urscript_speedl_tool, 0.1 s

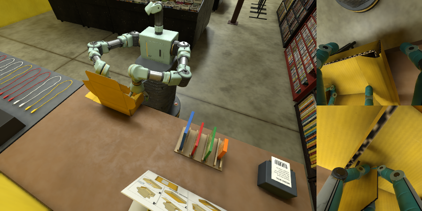R -351 752 693, -7 99 -13, 89 0 -46, 0, tips 0 -7 144, 3 9 144, -5 3 146. L -143 715 685, -10 98 15, 95 14 -28, 125, tips 0 70 147, 60 -35 147, -61 -36 147. Base. Camera 768, 0 76 65, 100 0 0

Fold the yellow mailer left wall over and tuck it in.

speedl(in_tool([0.000, 0.000, 0.000, 0.00, 0.00, 0.00]), a=5) # right
rq_move(189) # right
set_thumb([0.000, 0.000, 0.000]) # right
set_index([0.000, 0.000, 0.000]) # right
set_middle([0.000, 0.000, 0.000]) # right
speedl(in_tool([0.024, -0.048, -0.041, 0.58, 0.21, -0.40]), a=5) # left
rq_move(33) # left
set_thumb([0.000, 0.000, 0.000]) # left
set_index([0.000, 0.000, 0.000]) # left
set_middle([0.000, 0.000, 0.000]) # left
set_base([0.000, 0.000, 0.00])
